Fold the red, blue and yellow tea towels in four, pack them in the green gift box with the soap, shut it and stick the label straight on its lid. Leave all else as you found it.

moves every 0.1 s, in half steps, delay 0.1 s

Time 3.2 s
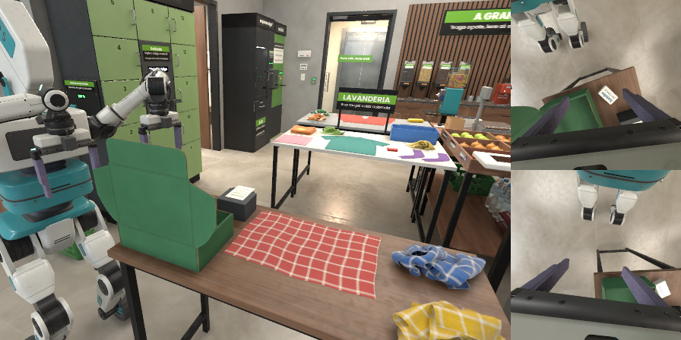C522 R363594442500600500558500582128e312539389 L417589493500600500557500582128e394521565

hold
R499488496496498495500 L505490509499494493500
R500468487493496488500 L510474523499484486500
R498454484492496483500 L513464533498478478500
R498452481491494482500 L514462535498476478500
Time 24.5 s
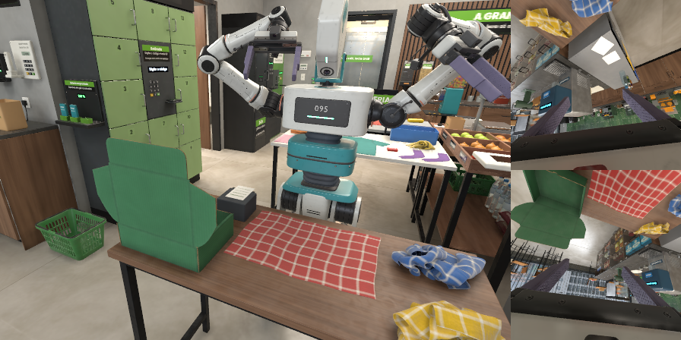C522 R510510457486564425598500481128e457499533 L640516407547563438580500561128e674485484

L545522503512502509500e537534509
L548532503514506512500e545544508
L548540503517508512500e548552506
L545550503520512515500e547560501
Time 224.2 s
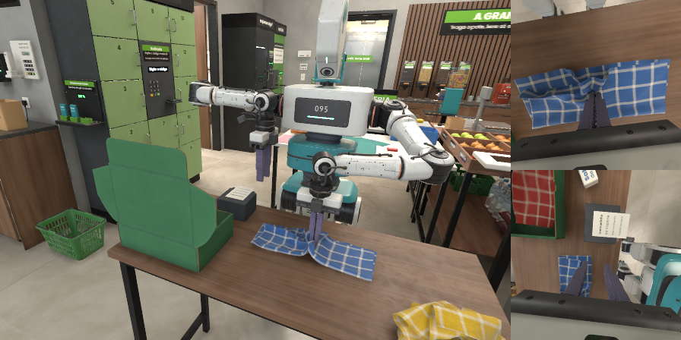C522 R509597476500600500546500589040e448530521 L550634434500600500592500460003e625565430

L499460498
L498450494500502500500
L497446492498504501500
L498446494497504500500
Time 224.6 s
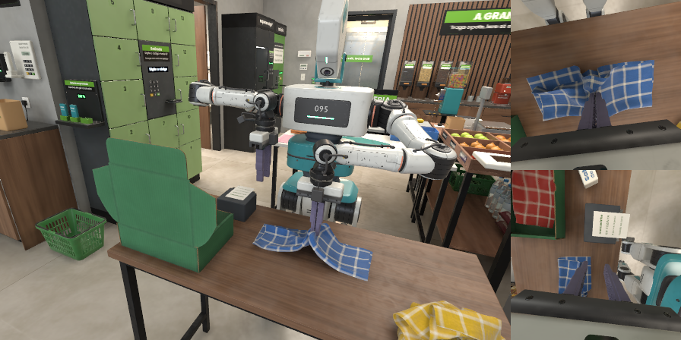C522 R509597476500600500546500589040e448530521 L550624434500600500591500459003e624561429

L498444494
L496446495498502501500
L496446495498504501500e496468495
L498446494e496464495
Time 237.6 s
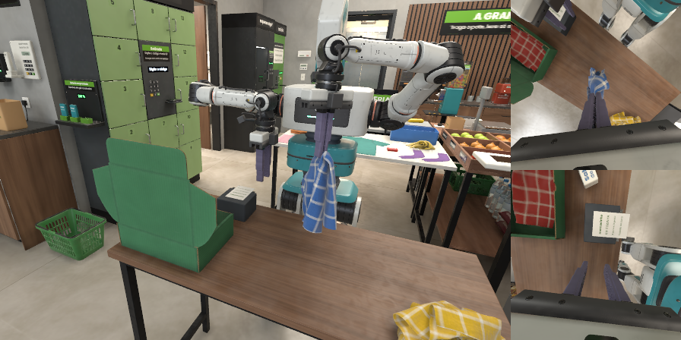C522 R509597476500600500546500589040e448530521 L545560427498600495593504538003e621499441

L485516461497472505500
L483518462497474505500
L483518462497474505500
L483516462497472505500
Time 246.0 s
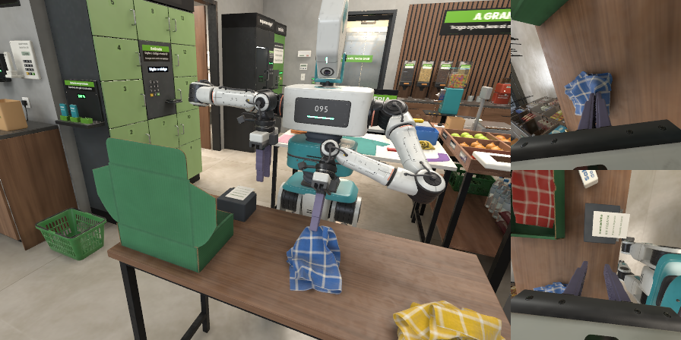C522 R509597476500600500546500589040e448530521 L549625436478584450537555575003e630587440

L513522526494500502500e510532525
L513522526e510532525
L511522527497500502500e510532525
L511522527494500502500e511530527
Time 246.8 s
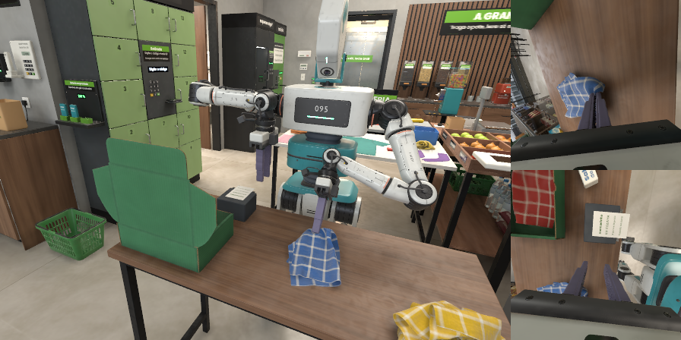C522 R509597476500600500546500589040e448530521 L553633446476580445535560572003e634598450

hold
hold
L500500500
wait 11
L501500502502500499508
L501498502505500496519e498508507
L501498502508502497500e499512511
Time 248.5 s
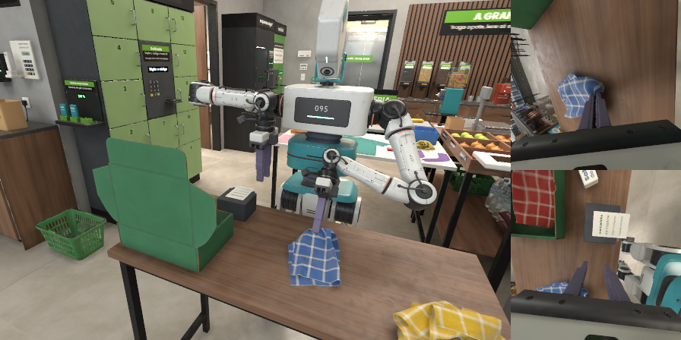C522 R509597476500600500546500589040e448530521 L554633446476580445536560572003e634598450

L500498503508502497513e499512511
L501498504509502495500e494514515
L505500509514502492500e491516517
L509496518519504488500e484512512
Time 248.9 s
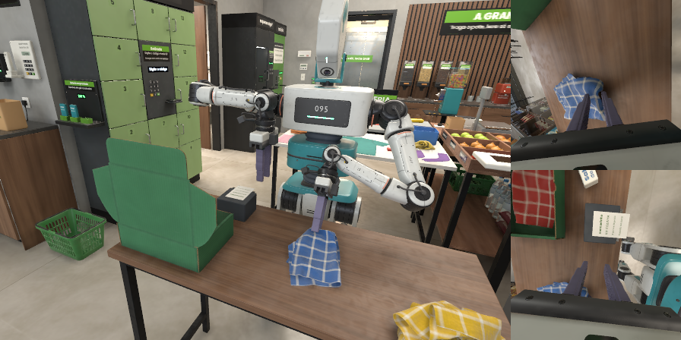C522 R509597476500600500546500589040e448530521 L554633447479585452539552576028e633602454

L510490525523504487500e479498496
L509488528526504487500e480468462
L511486527526502487500e484450447
L515486526526502487500e488454456
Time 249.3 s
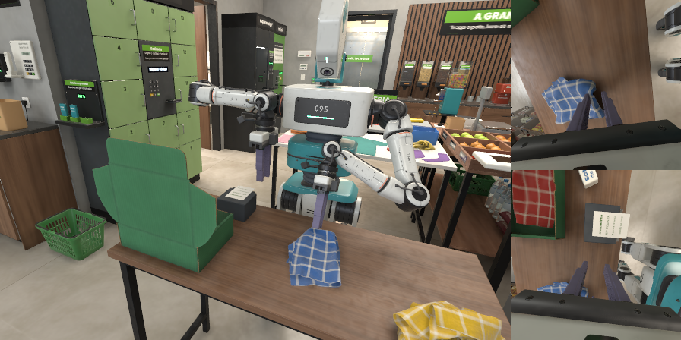C522 R509597476500600500546500589040e448530521 L556630452486594469546534582028e629596448

L515484526526504487511e491460466
L516466510523510487500e494456464
L514448492520516490522e499446460
L515442483520520490500e503440462
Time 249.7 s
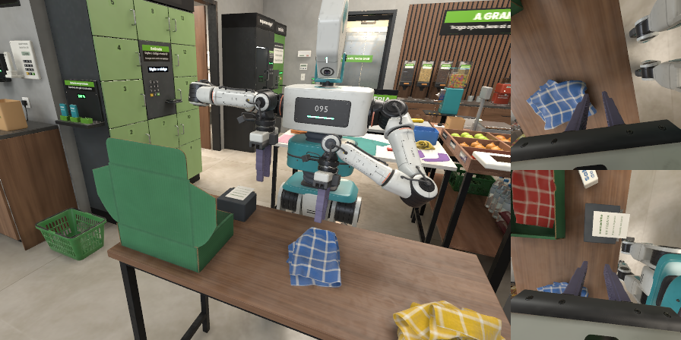C522 R509597476500600500546500589040e448530521 L559624456494599486553515584048e628586440

L517442479517520489510e504436464
L515448460512518493500e520422461
L513454439505518496510e534410463
L513456429502518499500e538404470
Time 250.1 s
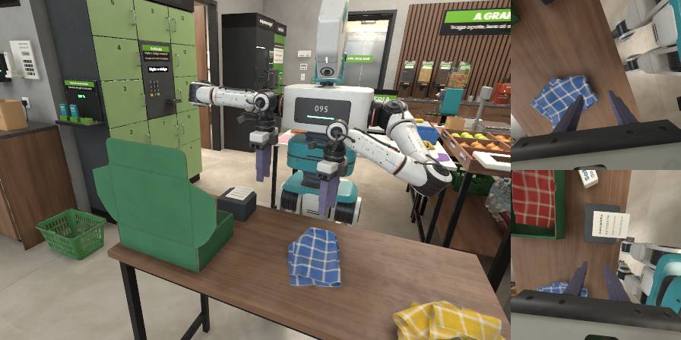C522 R509597476500600500546500589040e448530521 L562612448499600497565503576069e632569431

L512456427502516499510e537408479
L512456427502516499500e530414487
L512456427502518499510e522420493
L512454427502516499500e518440496
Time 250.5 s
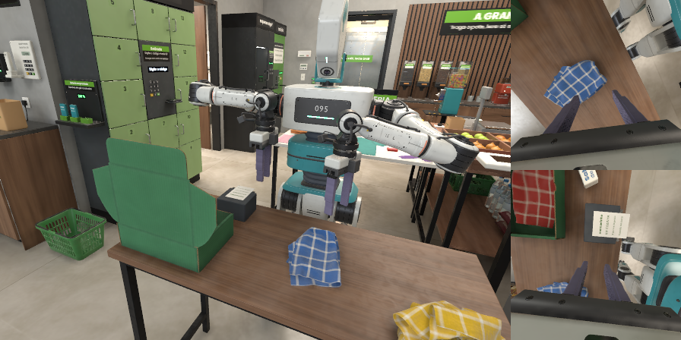C522 R509597476500600500546500589040e448530521 L565602432500600499574501567089e639550428

L511458433502514499500e509456498
L506476459502510499500e503478500
L502490486
R501502502
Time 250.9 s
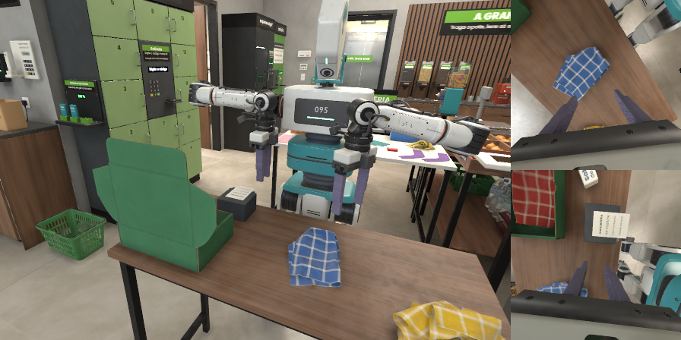C522 R509597476500600500546500589040e448530521 L567595421500600501580499560090e640544428

L498502501498500501500
hold
L496502498500502500492
L478514484500510500500
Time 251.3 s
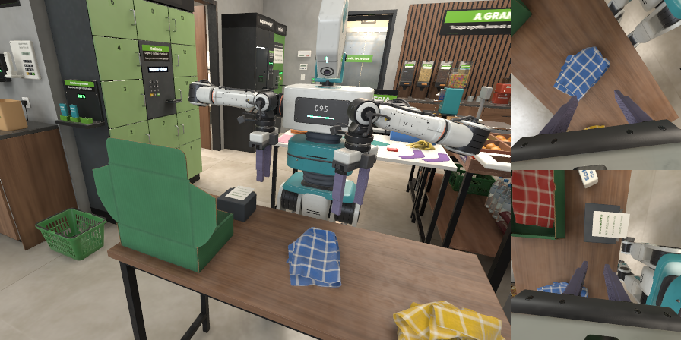C522 R509597476500600500546500589040e448530521 L567595421500600500580500560090e640544428

L456526473500520500484
L447532468500524500500
L444532465497526500488
L446532466498526501500
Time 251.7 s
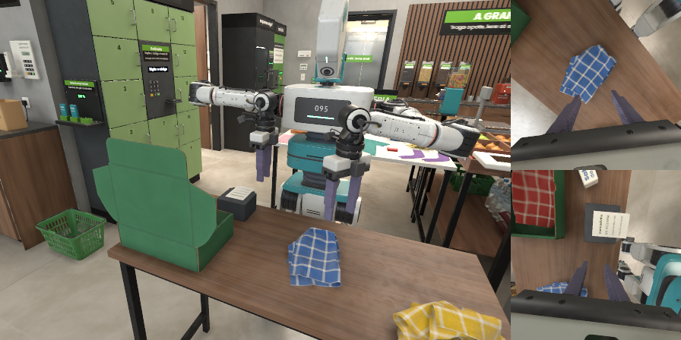C522 R509597476500600500546500589040e448530521 L557601415500600500588500547066e629546427

L446530466498526501492
L446530466498526501500
L446532466500524500492
L446532466498524501500
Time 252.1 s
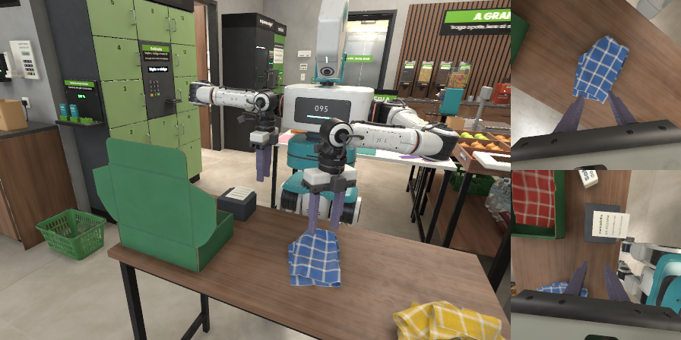C522 R509597476500600500546500589040e448530521 L547607409500600500595500530058e619548427

L447532468498524501497
L459534474498520501500
L472538481497516500497
L478540484498514501500
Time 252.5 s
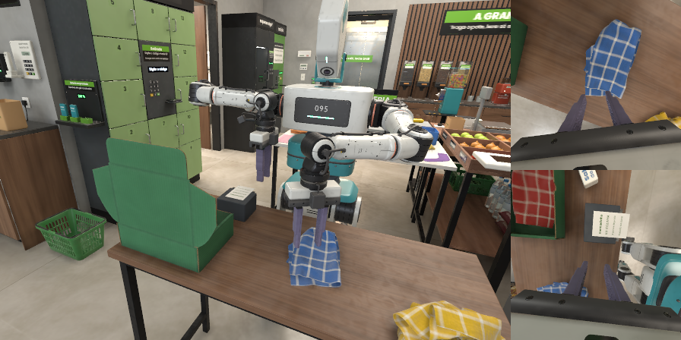C522 R509597476500600500546500589040e448530521 L535615401500600500599500512043e603551431

L476540486498514501496
L475542484498514501500
L479540486498512501500
L488534491
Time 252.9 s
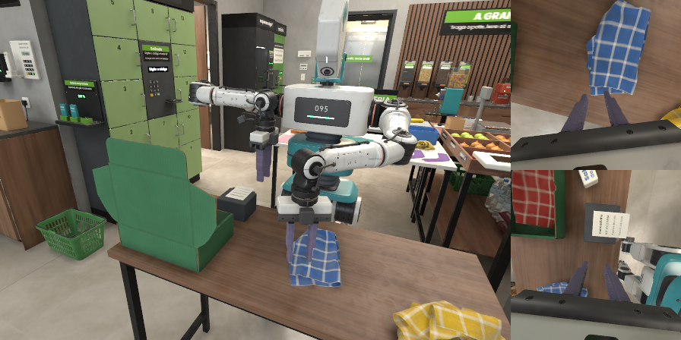C522 R509597476500600500546500589040e448530521 L531623398500600500600500502040e597554433

L495526497
L499524498
L500524500500502500500
L500524500
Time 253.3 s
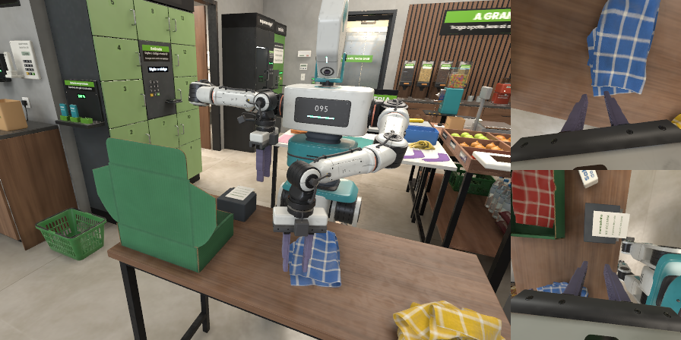C522 R509597476500600500546500589040e448530521 L529630397500600500600500500040e594557435

L500522500e496502501
L500514500
hold
L500500500
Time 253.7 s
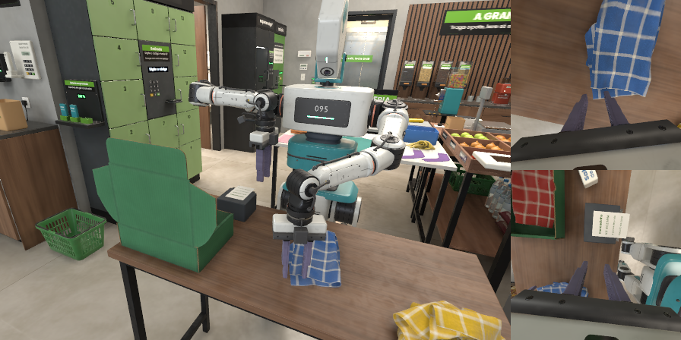C522 R509597476500600500546500589040e448530521 L529634397500600500600500499040e593558436

hold
L500502500
L500512500500498500500
L500520500
L500516500
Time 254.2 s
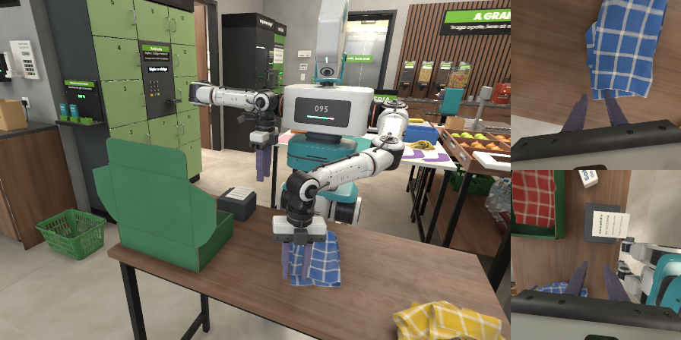C522 R509597476500600500546500589040e448530521 L529636397500600500600500500040e593558436

hold
hold
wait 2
L500502500
L500504500
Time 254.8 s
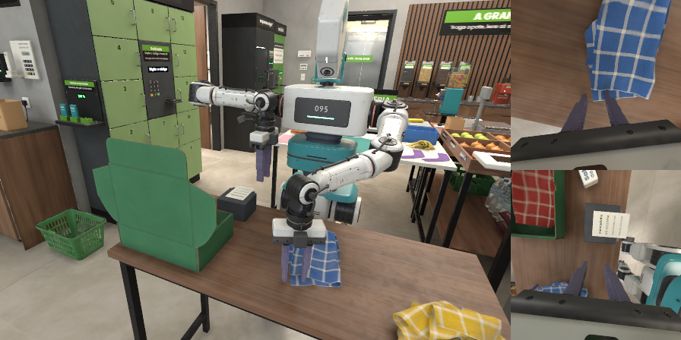C522 R509597476500600500546500589040e448530521 L529637397500600500600500500040e593559436

hold
L500502500
L500502500
L500504500
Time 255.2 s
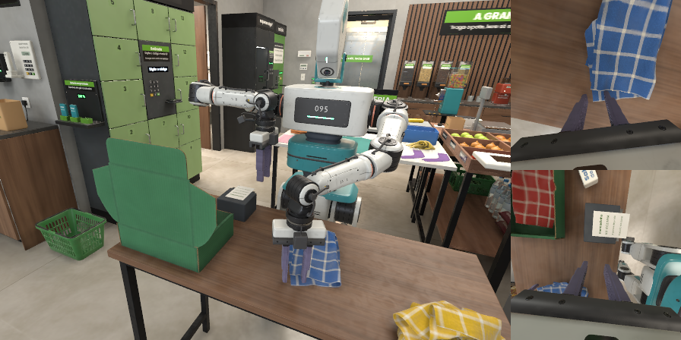C522 R509597476500600500546500589040e448530521 L529638397500600500600500500040e593560436

hold
L500502500
L500502500
L500502500500500500495
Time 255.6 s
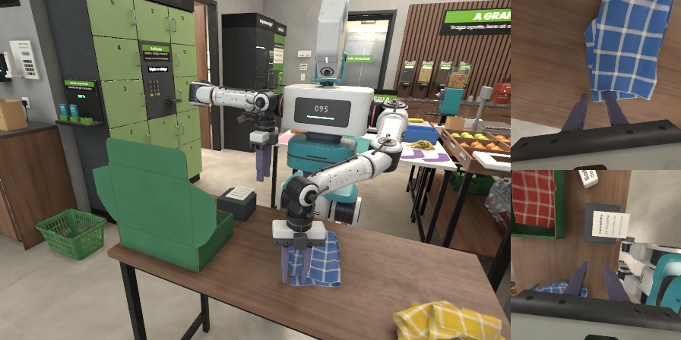C522 R509597476500600500546500589040e448530521 L529639397500600500600500500040e592560437

L500502500
L500504500
hold
L500502500
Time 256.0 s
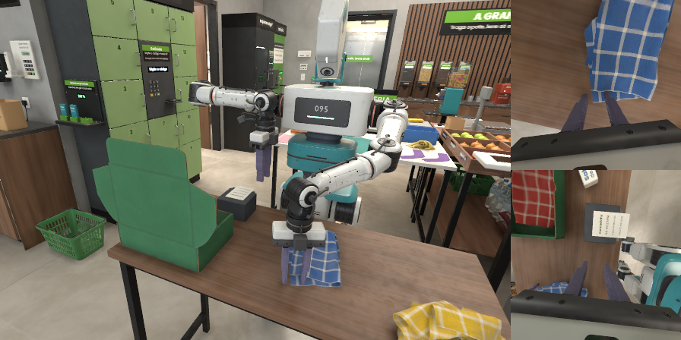C522 R509597476500600500546500589040e448530521 L529639397500600500600500500040e592560437

hold
L500504500
hold
L500504500500500500494
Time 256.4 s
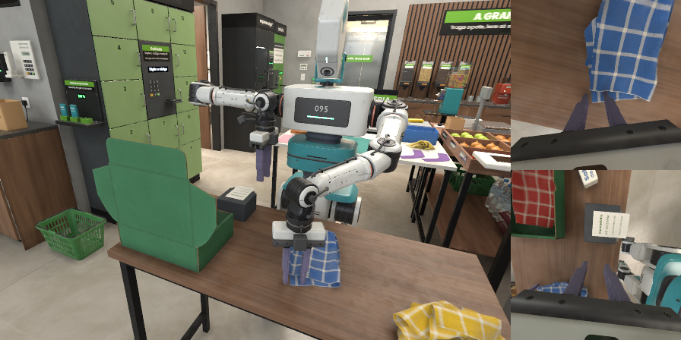C522 R509597476500600500546500589040e448530521 L529639397500600500600500500035e592560437

L498504501
L497504500500500500494
L496504501
L496504501500500500494
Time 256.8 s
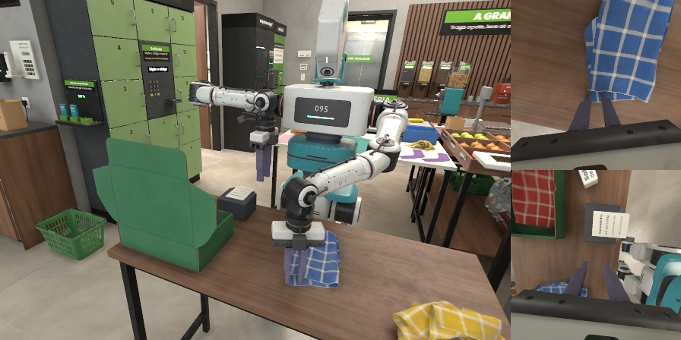C522 R509597476500600500546500589040e448530521 L529639397500600500600500500023e592560437

L496504501
L496504501501500502494
L494504499
L494506499500500500496
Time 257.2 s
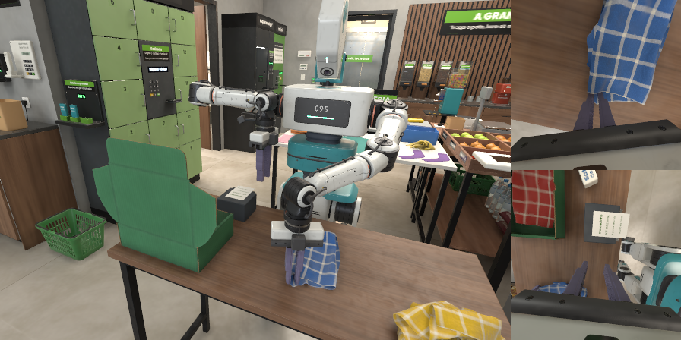C522 R509597476500600500546500589040e448530521 L528639397500600500600500500012e591560438

hold
L497506500500500500495
L496506501
L496506501
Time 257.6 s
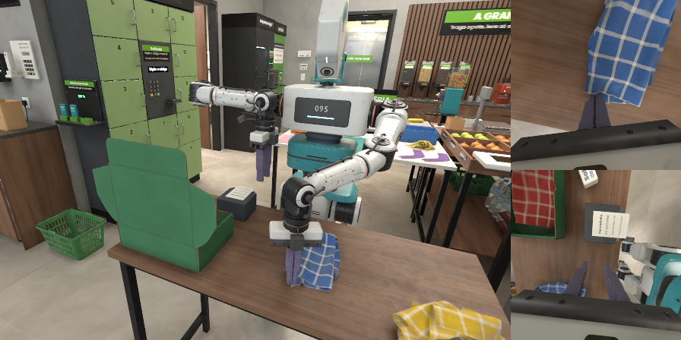C522 R509597476500600500546500589040e448530521 L527639397500600500600500500002e589560439

L496506501
L496504501
hold
L498506501
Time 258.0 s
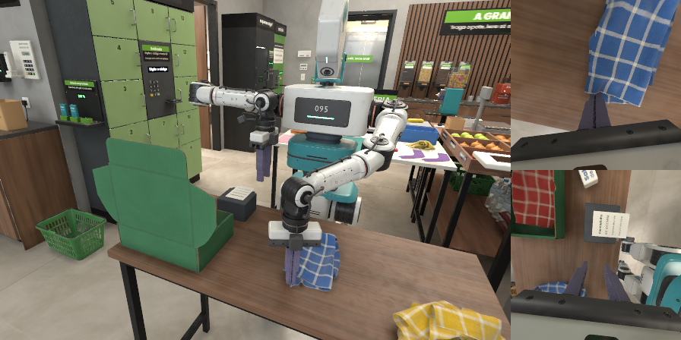C522 R509597476500600500546500589040e448530521 L527639397500600500600500500002e588560439

hold
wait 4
R501500494500506500503 L498494501
R501502489500510500500 L500480503
R500502487500512500500 L501470502501498502500
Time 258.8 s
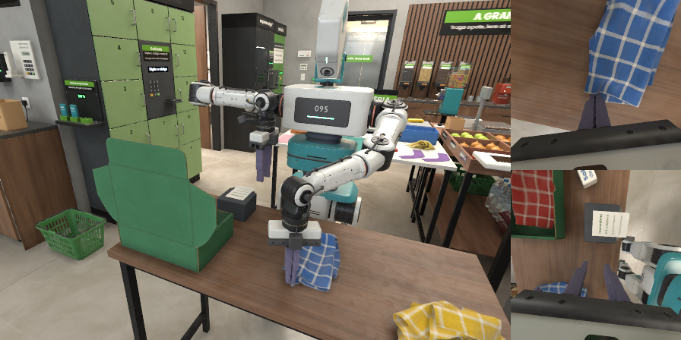C522 R509597475500600500550500587040e449530520 L527638398500600500600500500002e589559438

R500500487500512500500 L501468502
R500500487500512500500 L501470502
R501502489500512500500 L502470503502498499500
R500502487500514500500 L512466506500492500500
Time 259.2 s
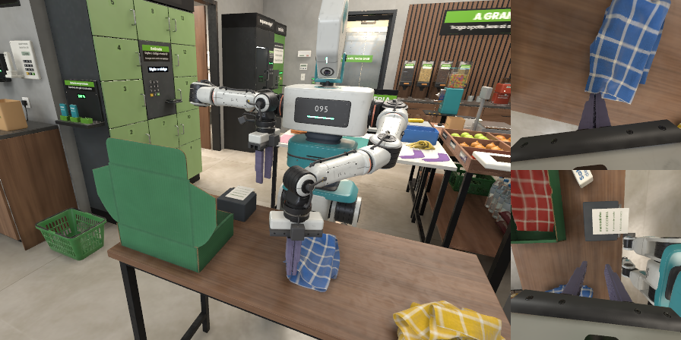C522 R509598473500600500558500582043e450530518 L527631398500600500600500501002e591556436

R500502484500516500500 L522462508500486500500
R502502483500514500500 L525458509500484500500
R500502484500514500500 L525458509502482499500
R499502486500516500500 L525460509502482499500
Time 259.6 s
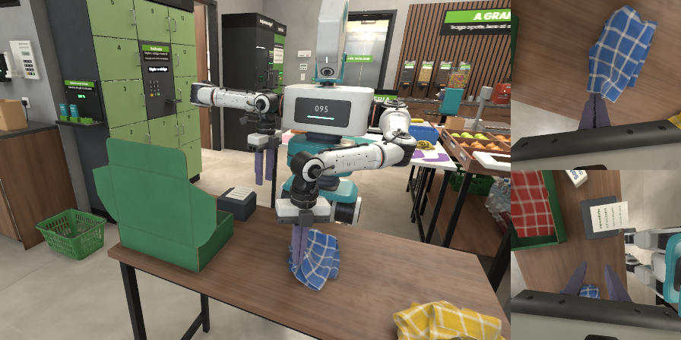C522 R509598469500600500566500576043e451530517 L531623400499600499599501511002e598554433

R500500484500516500500 L526460510503484500500e535478486
R503500485500516500500 L526458510501484502500
R502502486500514500500 L525460509500484500500
R500502484500514500500 L525460509502484499500
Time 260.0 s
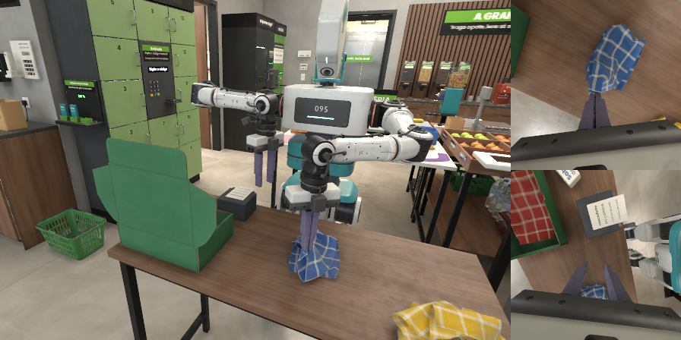C522 R510598466500600501574499567043e452530514 L537614402499600500597501524002e607550429

R500502484500516500500 L525460509502482499500
R500502484500516500500 L526460510502482499500
R500502484498514501500 L524460512500484500500
R500500484498516501500 L525458509500484500500
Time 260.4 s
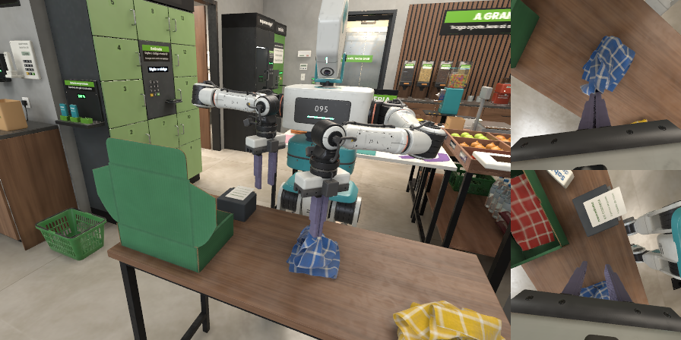C522 R510599462500600500582500557043e453530512 L543603404499600500593501538002e614546428

R500500484500516500500 L526460507502482499500
R502502483500516500500 L532470508502480499500
R501502482500518500500e507492492 L541478506500478500500
R501502482500518500500 L545482505500476500500
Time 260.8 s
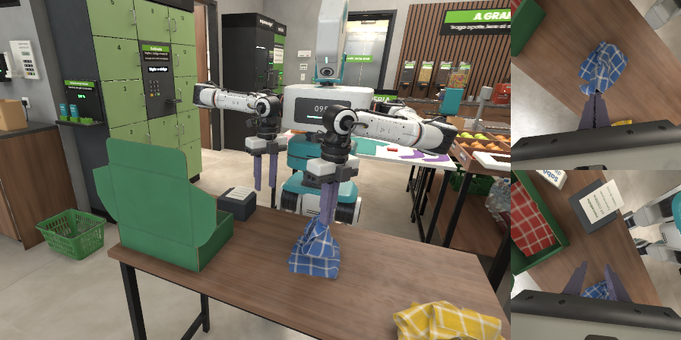C522 R510599459500600501588500547043e455530510 L549597406500600500587500549002e619544427

R501500482500518500500 L543482507502476499500
R502502483500518500500 L542482505502476499500
R499502483500518500500 L542482505502476499500e540492502
R501502482500518500500 L543482507502476499500e540486502
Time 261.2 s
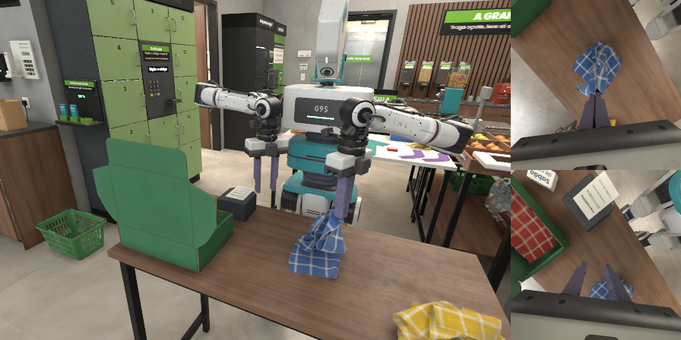C522 R510599455500600501594500534043e457529508 L559593407499600500576500565002e628543427

R502502483500516500503 L543482507500476500500e541482504
R501502482498516501500 L544482504500476500500e542484505
R501502482498518501500 L544482504502476499500e545480508
R501500482500518500500 L542480505502476499500e540474509
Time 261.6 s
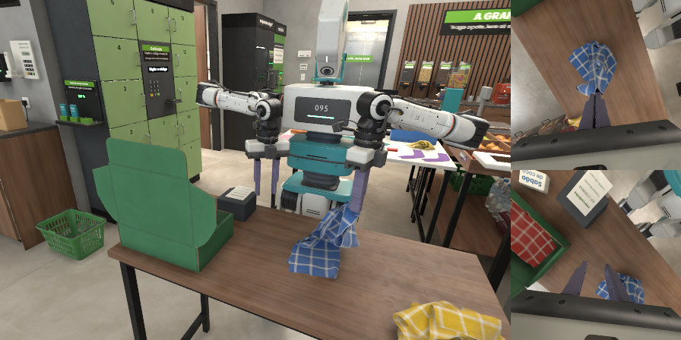C522 R510600451500600501598500521045e458529505 L569589408500600500563500578002e638540427

R500500484500516500500 L541482506500478500500e541482511
R500500490500510500500 L524490504500486500500
L508498501
L500500500
